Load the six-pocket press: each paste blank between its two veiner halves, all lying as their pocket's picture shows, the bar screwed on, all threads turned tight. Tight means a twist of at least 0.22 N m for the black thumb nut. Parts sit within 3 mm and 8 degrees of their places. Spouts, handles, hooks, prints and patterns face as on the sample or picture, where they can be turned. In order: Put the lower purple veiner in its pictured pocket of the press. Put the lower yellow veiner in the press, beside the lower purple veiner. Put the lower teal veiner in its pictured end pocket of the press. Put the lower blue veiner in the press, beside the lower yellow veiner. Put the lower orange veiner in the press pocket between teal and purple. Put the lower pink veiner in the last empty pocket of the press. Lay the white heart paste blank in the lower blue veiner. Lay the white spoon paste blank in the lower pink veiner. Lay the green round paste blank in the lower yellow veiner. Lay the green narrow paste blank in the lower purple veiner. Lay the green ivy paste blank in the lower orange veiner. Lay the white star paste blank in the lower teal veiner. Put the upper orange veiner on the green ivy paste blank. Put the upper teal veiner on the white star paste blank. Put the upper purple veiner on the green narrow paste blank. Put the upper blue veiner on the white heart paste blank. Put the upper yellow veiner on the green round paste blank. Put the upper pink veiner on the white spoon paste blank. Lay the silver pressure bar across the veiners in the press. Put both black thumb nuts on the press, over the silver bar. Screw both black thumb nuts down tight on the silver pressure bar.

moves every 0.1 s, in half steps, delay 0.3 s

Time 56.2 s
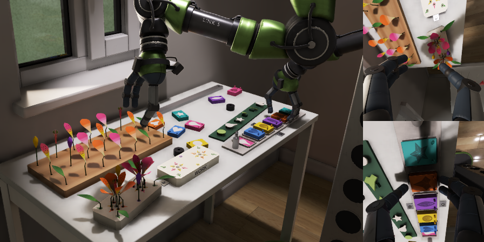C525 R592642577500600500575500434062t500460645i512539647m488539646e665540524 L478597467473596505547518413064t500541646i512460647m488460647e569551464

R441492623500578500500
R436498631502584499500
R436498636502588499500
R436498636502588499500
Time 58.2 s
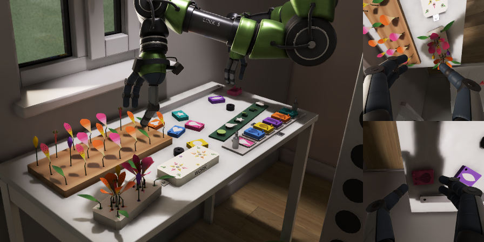C525 R560636643500600500440500420062t500460645i512539647m488539646e605546573 L478597467473596505547518413064t500541646i512460647m488460647e569551464

R502522499
R502544499500498500500
R502556499
R501552497
R499540498
R501528497
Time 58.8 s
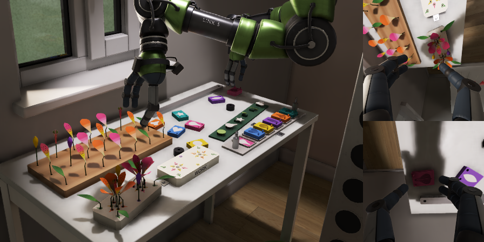C525 R560639643500600500440500420062t500460645i512539647m488539646e604546574 L478597467473596505547518413064t500541646i512460647m488460647e569551464

hold
hold
hold
R500500500
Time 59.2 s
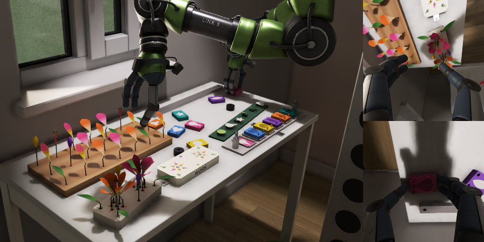C525 R560647643500600500440500420062t500460645i512539647m488539646e600543578 L478597468473596505547518413064t500541646i512460647m488460647e569551464

hold
hold
hold
Rt500501500i500499500m500499500
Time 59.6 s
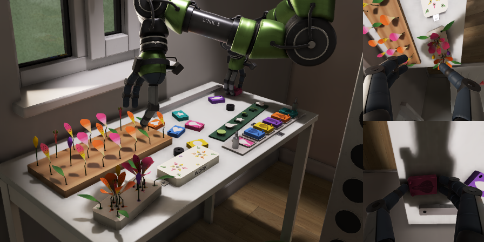C525 R560648643500600500440500420062t500460645i512539647m488539646e600543578 L478597468473596505547518413064t500541646i512460647m488460647e569551464

Rt500509499i500493499m500493499
Rt500503500i500497500m500497500
Rt500509499i500493499m500493499
Rt500517497i500487498m500487498
hold
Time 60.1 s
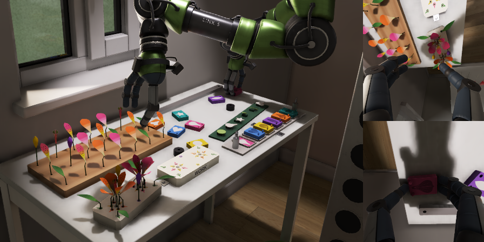C525 R560648643500600500440500420055t500464645i512536646m488536646e600543578 L478597468473596505547518413064t500541646i512460647m488460647e569551464

R502490499i500486498m500487498
R502474499t500512498i500489499m500489499
R502452490500504500500t500509498i500491499m500491499
R500432474500512500500t500507499i500493499m500493499
R498432440500524500500t500506499i500494499m500494499
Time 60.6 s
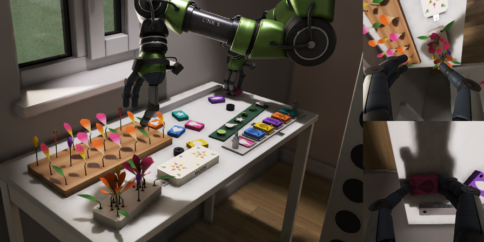C525 R560647643500600500440500420052t500466645i512535646m488535646e600543578 L478597468473596505547518413064t500541646i512460647m488460647e569551464

R496452402500540500500t500505499
R495476370500554500500m500495499
R494492346500566500500i500495499
R494498337497570499500t500507499i500494499
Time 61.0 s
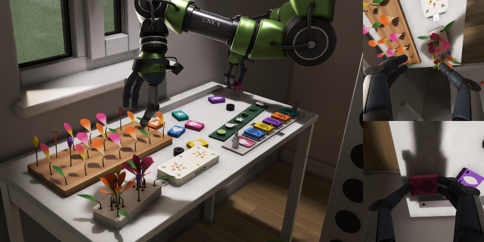C525 R560639640500600500436500423053t500465645i512535647m488535646e605546572 L478597468473596505547518413064t500541646i512460647m488460647e569551464

R495500333497572499500t500508499m500494499
R494500331497572499500
R495500328497574499500
R495498328498574505500
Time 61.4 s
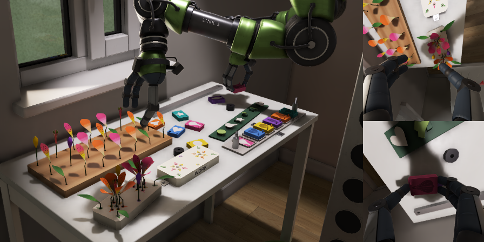C525 R558636618499600501415500447053t500465645i512535646m488535646e610549562 L478597467473596505547518413064t500541646i512460647m488460647e569551464

R498498330500574515500
R499500329500574520500
R499500329495574515500
R496500330491574504500
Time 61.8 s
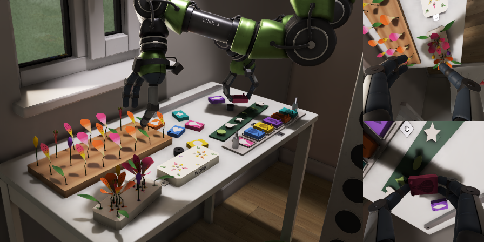C525 R557636591499600501401499484053t500465645i512535646m488534646e614551556 L478597468473596505547518413064t500541646i512460647m488460647e569551464

R494500331489574489500
R493500338491570484500t500507499
R493500351492564486500
R495504376494554492500
